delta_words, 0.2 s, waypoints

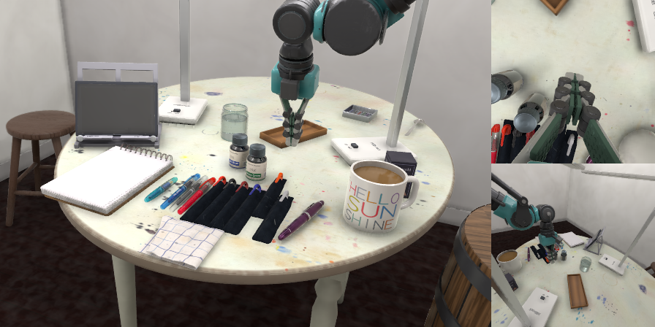R 118 356 858, 8 97 22, 94 0 -35, 0. Camera 432, 2 44 90, 100 -5 0

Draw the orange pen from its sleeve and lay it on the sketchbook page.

R down 1 near 3 tipnear 1 tipleft 1 open 17
